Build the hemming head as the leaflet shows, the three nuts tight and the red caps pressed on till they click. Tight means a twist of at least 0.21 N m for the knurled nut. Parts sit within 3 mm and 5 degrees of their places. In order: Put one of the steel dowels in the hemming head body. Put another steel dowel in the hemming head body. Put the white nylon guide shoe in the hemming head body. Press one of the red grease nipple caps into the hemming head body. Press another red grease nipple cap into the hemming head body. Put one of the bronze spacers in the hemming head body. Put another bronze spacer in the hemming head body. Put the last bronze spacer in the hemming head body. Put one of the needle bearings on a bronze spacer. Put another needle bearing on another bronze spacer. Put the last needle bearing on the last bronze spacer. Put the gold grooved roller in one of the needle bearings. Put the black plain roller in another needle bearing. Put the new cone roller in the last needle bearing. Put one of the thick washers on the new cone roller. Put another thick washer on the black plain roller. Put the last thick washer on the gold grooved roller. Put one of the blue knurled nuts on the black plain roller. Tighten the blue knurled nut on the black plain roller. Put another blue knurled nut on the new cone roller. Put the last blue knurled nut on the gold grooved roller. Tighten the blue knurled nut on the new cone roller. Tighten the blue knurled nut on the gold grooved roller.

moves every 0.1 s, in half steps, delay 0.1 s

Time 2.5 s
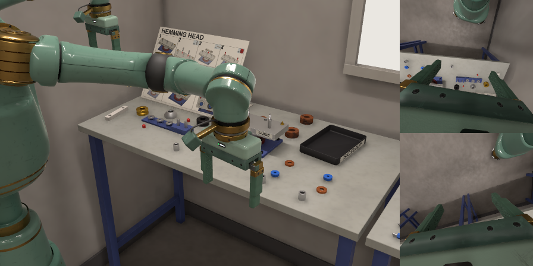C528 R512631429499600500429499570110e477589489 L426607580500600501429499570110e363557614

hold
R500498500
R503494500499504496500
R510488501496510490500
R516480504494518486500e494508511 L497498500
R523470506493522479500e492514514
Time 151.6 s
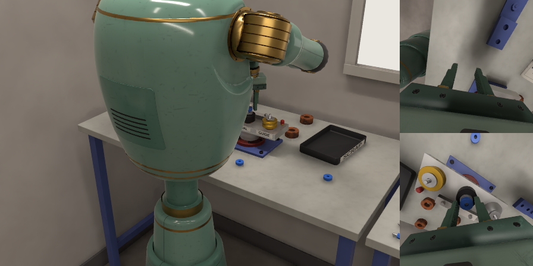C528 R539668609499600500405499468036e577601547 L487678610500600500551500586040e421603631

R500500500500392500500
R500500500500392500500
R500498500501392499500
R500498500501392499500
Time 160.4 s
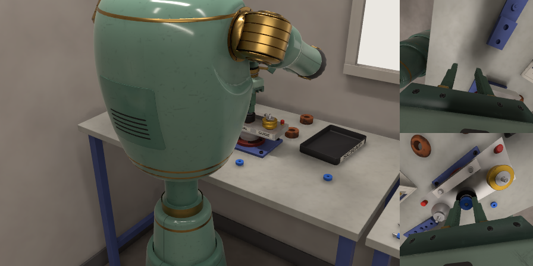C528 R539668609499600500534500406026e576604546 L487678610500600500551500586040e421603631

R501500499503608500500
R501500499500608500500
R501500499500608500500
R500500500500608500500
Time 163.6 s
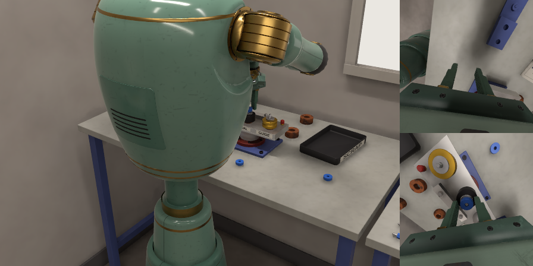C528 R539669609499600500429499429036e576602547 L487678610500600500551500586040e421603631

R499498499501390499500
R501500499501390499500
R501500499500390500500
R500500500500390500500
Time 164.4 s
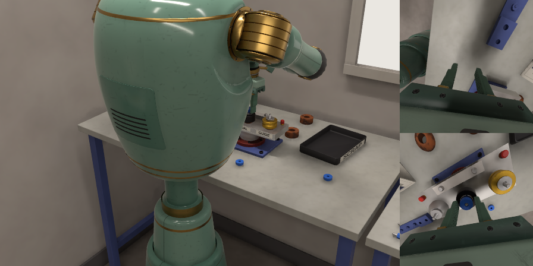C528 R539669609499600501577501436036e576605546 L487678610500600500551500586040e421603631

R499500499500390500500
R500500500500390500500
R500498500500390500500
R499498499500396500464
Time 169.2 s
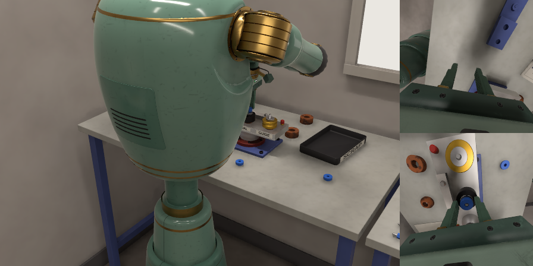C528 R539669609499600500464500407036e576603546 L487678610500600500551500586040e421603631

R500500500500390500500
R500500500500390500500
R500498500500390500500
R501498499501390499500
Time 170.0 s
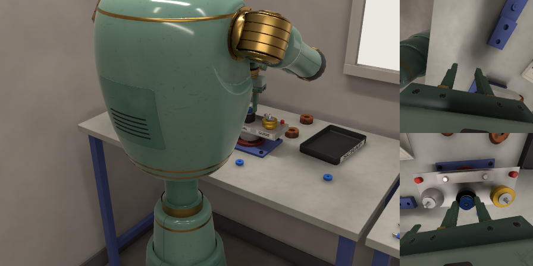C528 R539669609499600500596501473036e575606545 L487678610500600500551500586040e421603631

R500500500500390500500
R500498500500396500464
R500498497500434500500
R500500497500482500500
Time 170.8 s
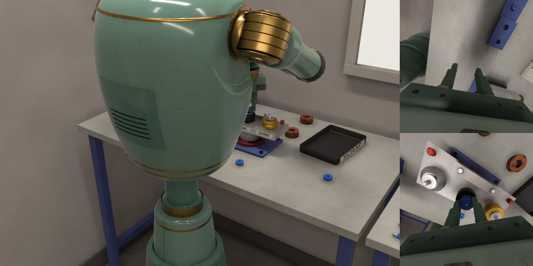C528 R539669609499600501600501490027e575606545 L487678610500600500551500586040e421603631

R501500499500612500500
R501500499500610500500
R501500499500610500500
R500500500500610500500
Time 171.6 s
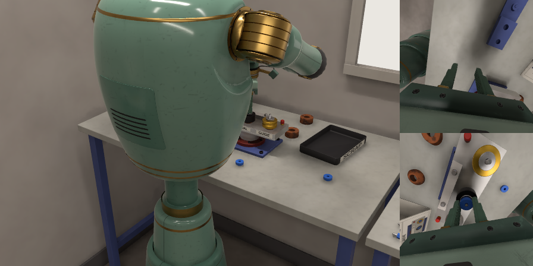C528 R539669609499600500490500400027e576604546 L487678610500600501551500586040e421603631

R500500500500610500500
R500500500500610500500
R500500500501610501500
R500500500501610501500
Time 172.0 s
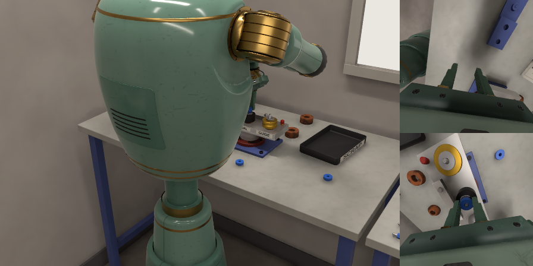C528 R539669609499600500414500449027e576603547 L487678610500600501551500586040e421603631

R500500500500612500500e504486504
R500500500500612500500
R501500501500610500500
R501500501500610500500
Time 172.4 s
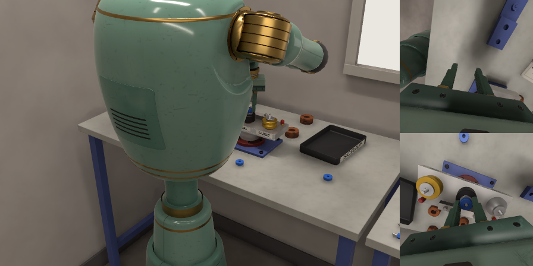C528 R539669608499600500404499530027e577600547 L487678610500600501551500586040e421603631

R501500501500610500500
R501498501500612500500
R501498501501612501500
R503498500501604501500
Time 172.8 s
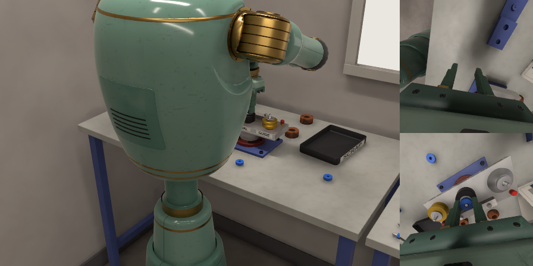C528 R539669609499600500458500591027e577599548 L487678610500600501551500586040e421603631

R503498500501564499500
R503498500501522499500
hold
hold
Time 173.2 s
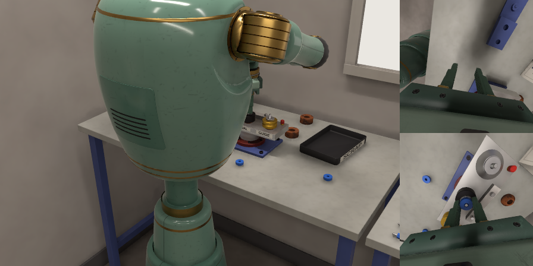C528 R539669609499600500486500599027e577598548 L487678610500600500551500586040e421603631

R503498500500454500515
R503498500500406500509
R500500500500390500500
R499500499501390499500
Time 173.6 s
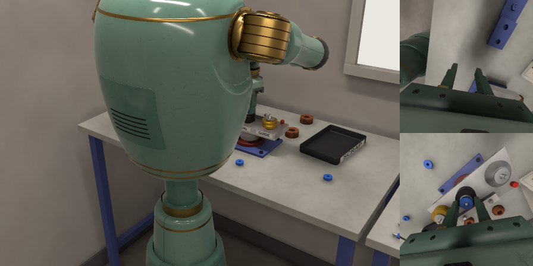C528 R539669609499600500436499577036e577599548 L487678610500600500551500586040e421603631

R499500499500390500500
R499500499500388500500
R499500499500388500500
R500500500500390500500
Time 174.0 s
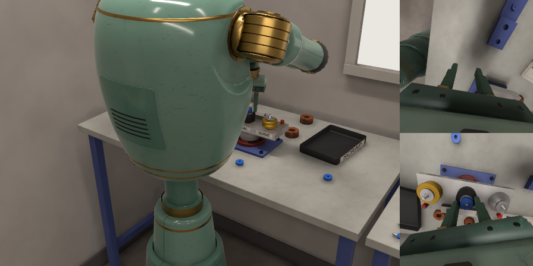C528 R539669609499600500400499504036e577601547 L487678610500600500551500586040e421603631

R500498500500390500500
R499498499501390499500
R499500499501390499500
R500500500500390500500
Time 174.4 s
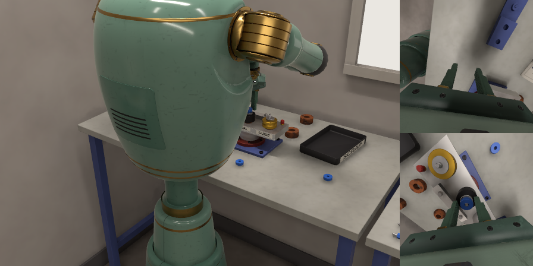C528 R539669609499600501429500429036e577603546 L487678610500600500551500586040e421603631

R500500500499390499500
R499500499500390497500
R499498499500390500500
R500498500500390500500
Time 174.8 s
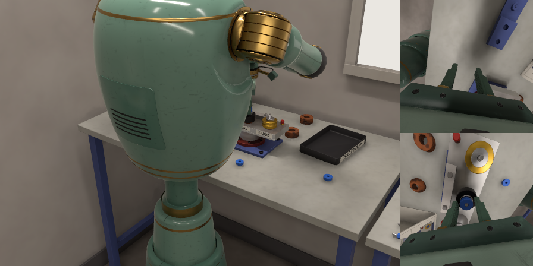C528 R539669609499600500505500400036e576604546 L487678610500600500551500586040e421603631

R501500499500390500500
R500500500500390500500
R500500500500390500500
R499500499500390500500
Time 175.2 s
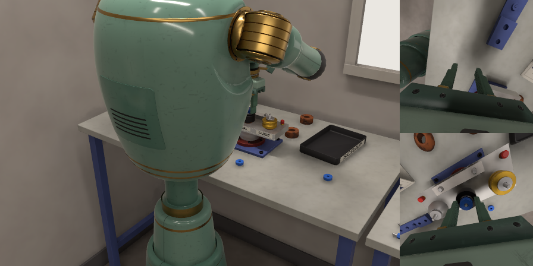C528 R539669609499600500577501436036e575605546 L487678610500600500551500586040e421603631

R499500499500390500500
R500498500500390500500
R501498499500390500500
R500500500500398500464
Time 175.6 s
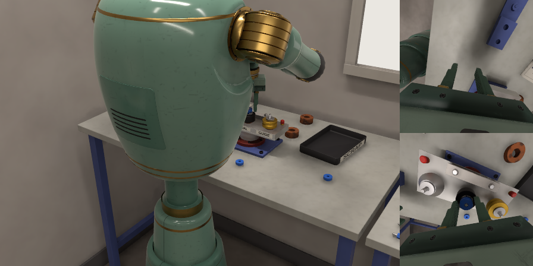C528 R539669609499600500599501514036e575607545 L487678610500600500551500586040e421603631

R500500500501434501500
R500500500501480501500
R501500499500538500500
R501500499500584500500
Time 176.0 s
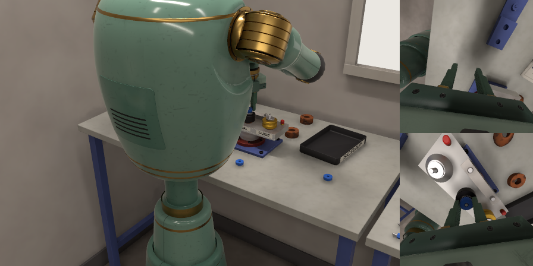C528 R539669609499600500595501531027e575607545 L487678610500600500551500586040e421603631

R500500500500602500500
R500500500500604500500
R500500500500604500500
R500500500500604500500
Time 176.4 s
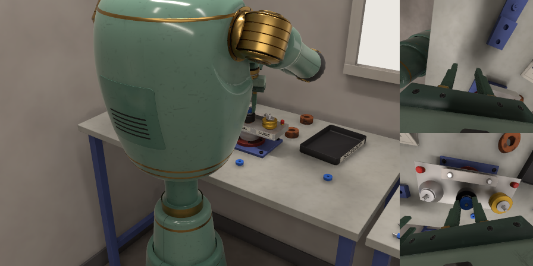C528 R539669609499600500589501455027e575606545 L487678610500600501551500586040e421603631

R501500499500606500500
R501500499500606500500
R501500499500604500500
R500500500500604500500
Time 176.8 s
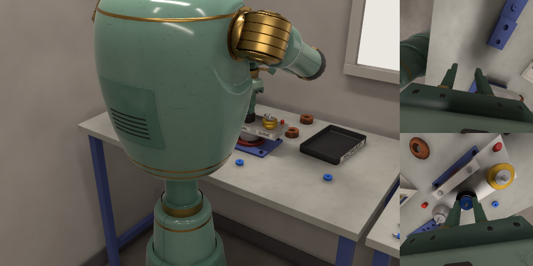C528 R539669609499600500531501405027e576605546 L487678610500600500551500586040e421603631

R500500500500604500500
R500500500500604500500
R500500500500606500500
R501500499500606500500
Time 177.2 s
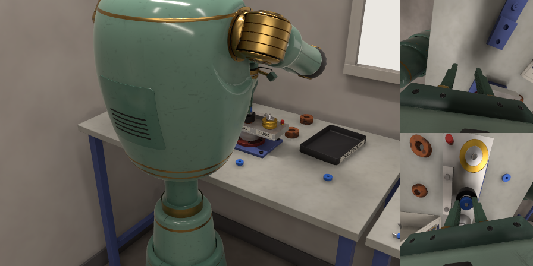C528 R539669609499600500455500411027e576604546 L487678610500600501551500586040e421603631

R500500500500606500500e506488503
R500498500501606501500
R500498500501606501500
R500498500500608500500
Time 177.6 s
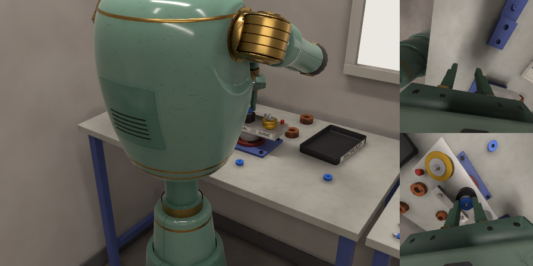C528 R539669609499600501405499469028e577602547 L487678610500600500551500586040e421603631

R500498500500606500500
R501498501500606500500
R501500501500608500500
R501500499500606500500
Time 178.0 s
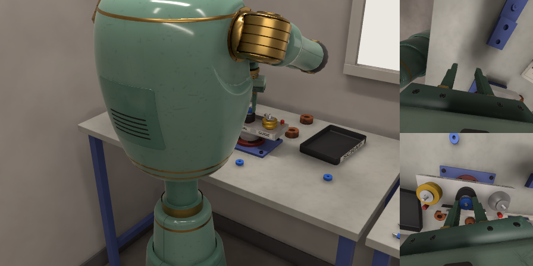C528 R539669609499600500412499547027e577600548 L487678610500600501551500586040e421603631

R500500497500596500500
R500498500500582500500
R500498500500550500500
hold
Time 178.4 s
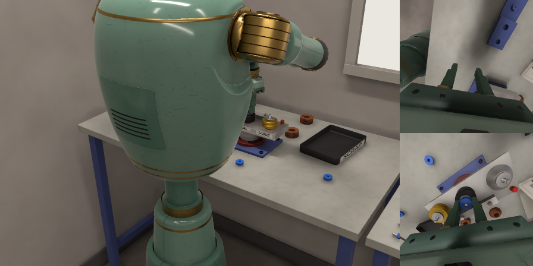C528 R539669609500600500450500587027e577599548 L487678610500600500551500586040e421603631

hold
hold
R499498499500502500514
R499498499500502500512
hold
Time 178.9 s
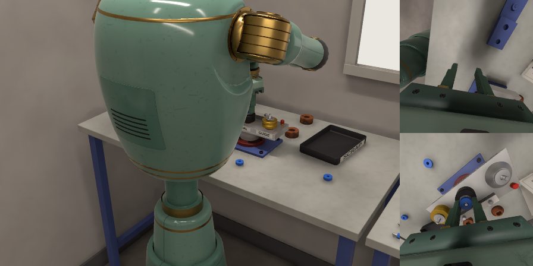C528 R539669609499600500452500588040e577599548 L487678610500600500551500586040e421603631

hold
hold
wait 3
R504484496500498500506
R508458489500490500500
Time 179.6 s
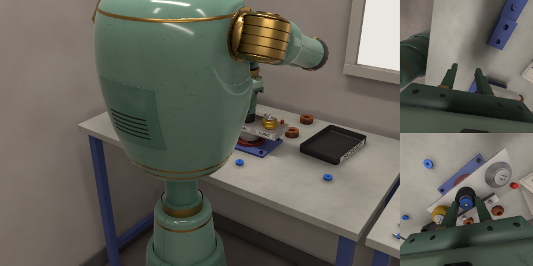C528 R539668608500600500452500588044e578598548 L487678610500600500551500586040e421603631

R523450474500470500500 L511502489500494500504
R542464452500446500500 L531510472500480500500
R556478438500430500500 L552520453500468500500
R559484432499424501500 L566524439500460500500
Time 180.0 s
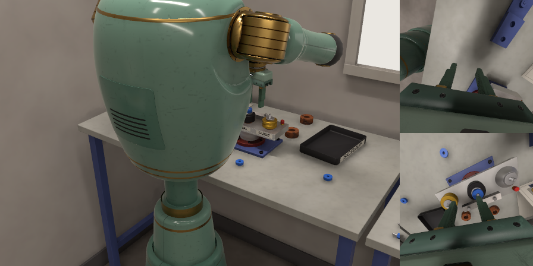C528 R547660600500600501424499565044e589595540 L493681605500600500539500592044e429607630

R561492431497422500500 L572526433500454500500
R559504432499422499500 L573528435501452499500
R559520432499424499500 L572528433501452499500
R561540431497424500500 L573526432500454500500
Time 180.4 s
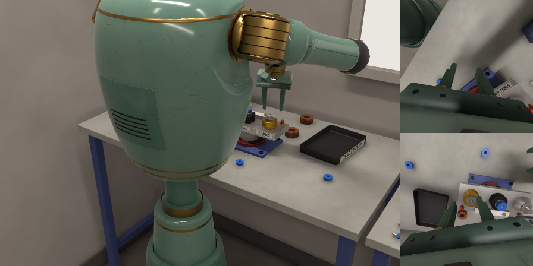C528 R559660588500600501402499520044e598595528 L508687592500600501509499600044e443615626

R559552432497424500500 L573526432499454499500
R559556432500424500500 L573528432499452499500
R559558432500424500500 L565528440501458499500
R559558432499424499500 L551530455501468499500
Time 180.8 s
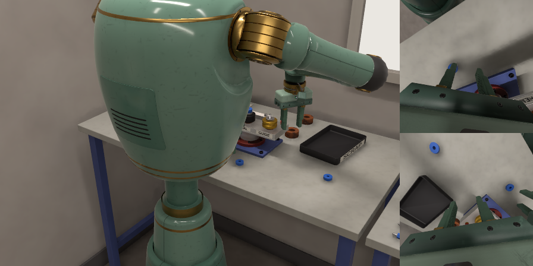C528 R574673571499600501410499457044e605602506 L526694577499600501471499596044e465625612

R558558433499424499500 L532524470500478497500
R556556435500422500500 L513510487
R559556435501422499500
R561556433501424499500
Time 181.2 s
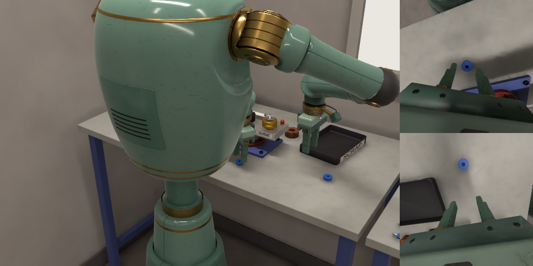C528 R588686557499600500448500415044e606604492 L530697573500600501462499592044e469627608

R552554439500432500500
R541550453500446500500
R527536470501466499500
R510516487501484499500
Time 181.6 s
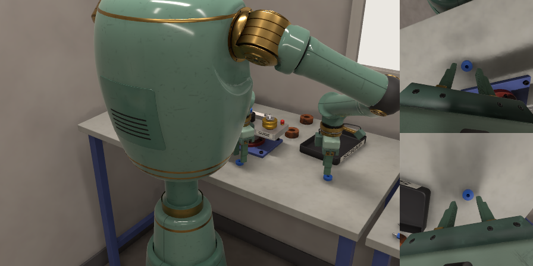C528 R597696548499600500484500401044e606605485 L530697573500600501462499593044e469627608

R503502497
hold
L500500500
hold
hold
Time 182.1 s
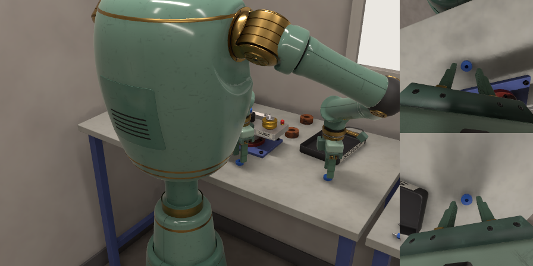C528 R598697547500600501488501401044e605605484 L530697573500600501462499593044e469627608

hold
hold
R499500501
R497500503
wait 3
R500518497 L499518501
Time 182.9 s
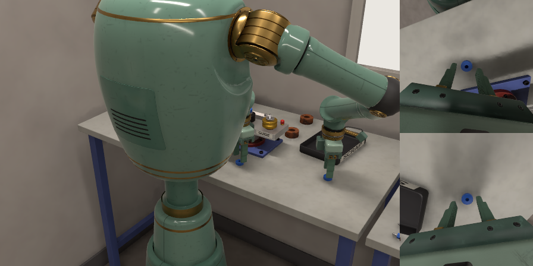C528 R597697547500600501488501401044e605605484 L530697573500600501462499593044e469627608

R501534496 L497534500
R500528497 L499528499
R500512500500500500460 L500512500500500500460
R500502500500500500460 L499504501500500500460
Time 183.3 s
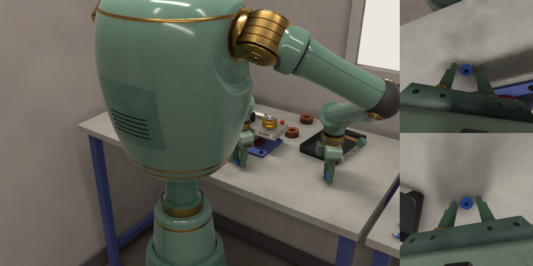C528 R597702547499600501488501401044e604608485 L530702573500600501462499593044e468629606

R499500499500500500464 L499500499500500500461
L499500499
R499496501 L499496501500498500500
R490478513500502500500 L497474514500488500500
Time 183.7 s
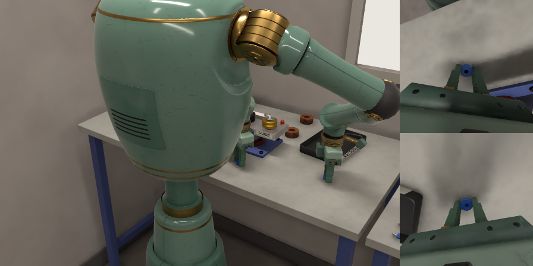C528 R597702547499600501488501401026e604608485 L530702573500600501462499592027e468629606

R479456527500504500500 L496448530500474500500
R466446543499508499500 L493432550500456500500
R453444555499510501500 L492426565499442501500
R448442564499510501500 L492422571499436501500
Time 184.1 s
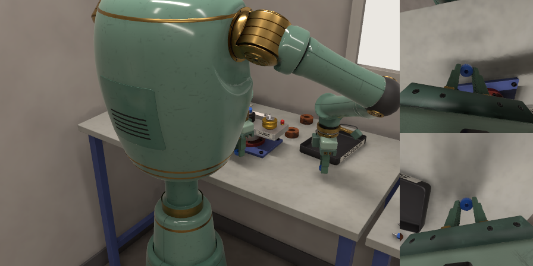C528 R592693554500600501483501401026e605606490 L528691581500600501440500580027e464624614

R448442564500508500500 L490422572500434500500
R448444564500508500500 L490422572501434501500
R449444562500510500500 L490424572500434503500
R449444562500510500500 L490428575499432501500
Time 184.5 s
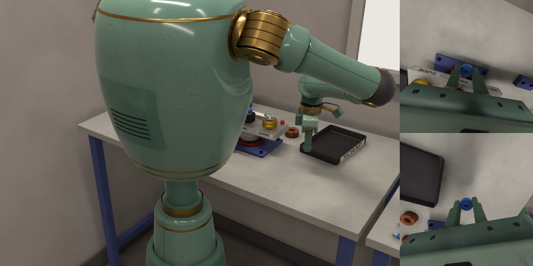C528 R580681567499600500477500403026e604604503 L526674597500600501409500542027e459614624

R448442564500510500500 L490436578500428500500
R448442564500510500500 L492452579500428500500e476462527
R448444564500510500500 L490472578500430500500e476474518
R446450565500510500500 L490496566500440500500e480488511
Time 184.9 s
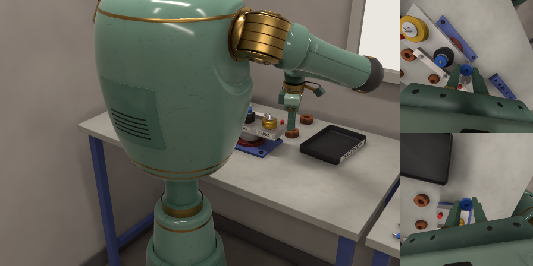C528 R569668581500600500469500405026e601600519 L524662614500600500401500490026e453605631

R446462565500510500500 L494512551500452500500
R453484555500508500500 L496512527500474500500
R465506541501506501500 L497504508
R482510521
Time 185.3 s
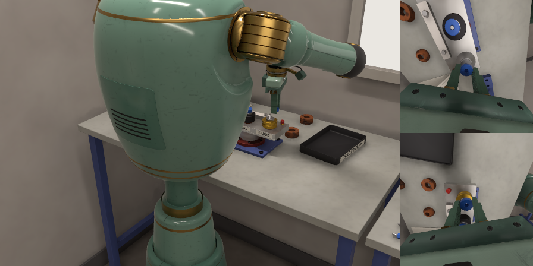C528 R558662594500600499463499407026e594599532 L522663623500600500408500462026e451605631

R494504506
hold
hold
hold
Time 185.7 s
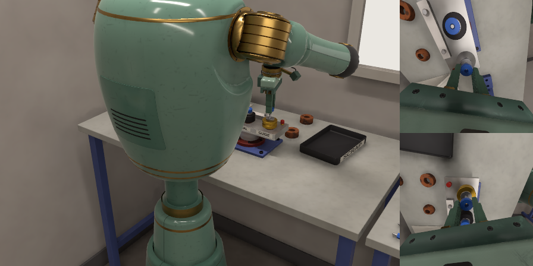C528 R556663595499600500462500407026e593599533 L523663623500600500407500462026e451605631

hold
hold
hold
R501500499
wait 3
R499504499 L501498499497498497500
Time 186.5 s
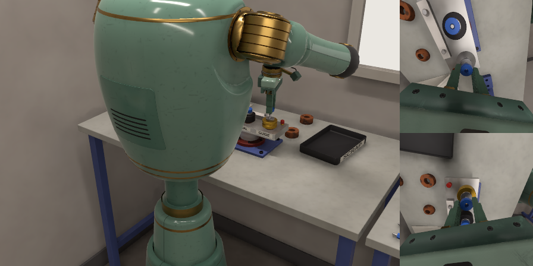C528 R557664595499600500462500407026e593599532 L523663623500600500407500462026e451605631

R499510499 L501500499494498497500
R500510500 L500502497496500499500
R500508500500502500500 L500506497497504500500
R499508499500516500500 L501508499499516499500
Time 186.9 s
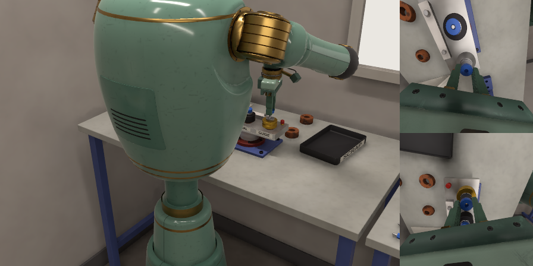C528 R557665595499600500462500407026e593601532 L523664622501600497407500462026e450606631

R499508499500528500500 L500508500500528500500
R500504500500522500500 L499504499500522500500
hold
hold
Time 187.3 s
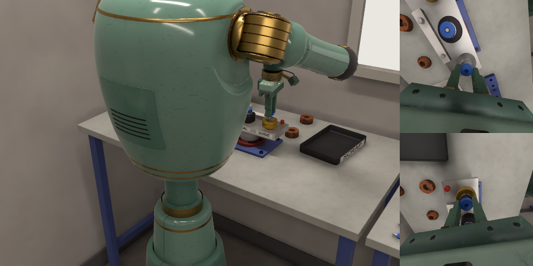C528 R556667595499600500449500414026e593601532 L523665622501600497403500476026e451606631

L499498499
L497494500
L499492501
L499496501
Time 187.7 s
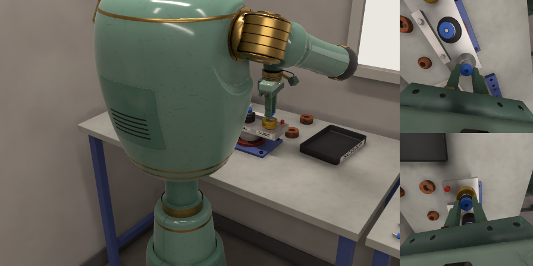C528 R557667595499600500449500414026e593601532 L523664622501600497403500476026e450606631

L499502501
L500506500500502500500
L499508499500516500500
L499508499500528500500
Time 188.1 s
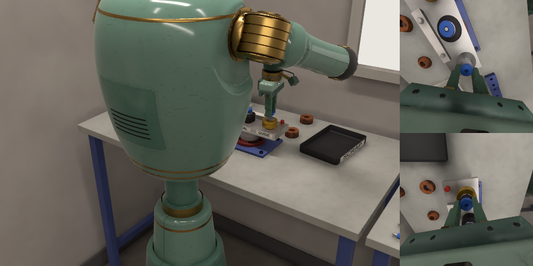C528 R557667595499600500449500414026e593601532 L523665623501600496402500478026e450607631

L500504500500522500500
hold
hold
hold
